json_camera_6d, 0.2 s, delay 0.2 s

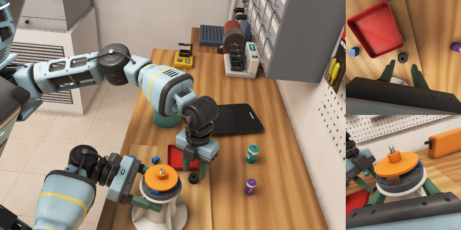R -31 196 772, 93 36 4, -20 60 -78, 79. L 63 163 891, -3 82 58, 83 34 -44, 44. Base. Camera 729, 5 -79 -61
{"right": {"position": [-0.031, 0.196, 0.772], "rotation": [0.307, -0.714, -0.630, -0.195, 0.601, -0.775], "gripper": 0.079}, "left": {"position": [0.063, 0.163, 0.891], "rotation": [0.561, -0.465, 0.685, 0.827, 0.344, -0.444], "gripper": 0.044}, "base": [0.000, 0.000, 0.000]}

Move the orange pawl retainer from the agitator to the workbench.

{"right": {"position": [-0.031, 0.196, 0.772], "rotation": [0.306, -0.716, -0.627, -0.196, 0.598, -0.777], "gripper": 0.070}, "left": {"position": [0.035, 0.115, 0.840], "rotation": [0.942, -0.203, 0.267, 0.325, 0.358, -0.875], "gripper": 0.044}, "base": [0.000, 0.000, 0.000]}
